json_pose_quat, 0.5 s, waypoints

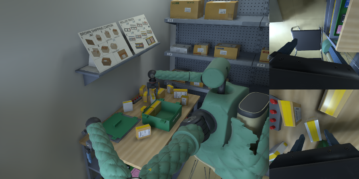R 846 -332 113, 0 0 -100, -69 -72 0, 68. L 474 605 223, 0 0 -100, 0 -100 0, 110. Base. Camera -370 1120 1103, 64 -63 -44, -72 -69 -5
{"right": {"position": [0.846, -0.332, 0.113], "rotation": [0.000, 0.928, -0.372, -0.001], "gripper": 0.068}, "left": {"position": [0.474, 0.605, 0.223], "rotation": [0.001, 1.000, 0.000, -0.001], "gripper": 0.110}, "base": [0.000, 0.000, 0.000]}

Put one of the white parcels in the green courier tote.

{"right": {"position": [0.849, -0.335, 0.094], "rotation": [0.000, 0.928, -0.372, 0.001]}, "left": {"position": [0.474, 0.606, 0.223], "rotation": [0.000, 1.000, 0.000, -0.001]}}
